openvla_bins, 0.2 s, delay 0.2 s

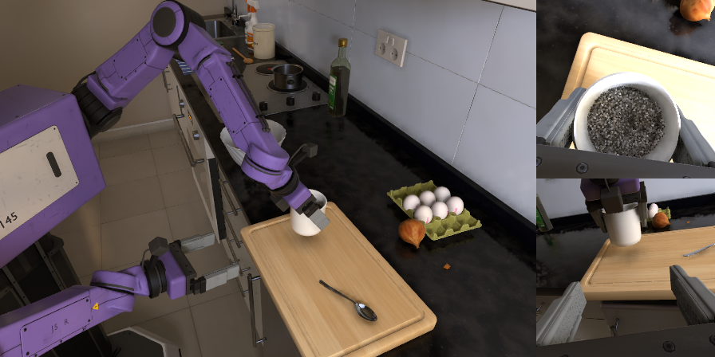R -98 155 754, 82 -20 54, 56 48 -68, 94. L 99 74 855, 50 51 69, 47 51 -72, 85. Camera 671, -2 -81 -59

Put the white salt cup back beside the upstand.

128 128 128 128 128 128 255 132 117 145 128 128 128 203
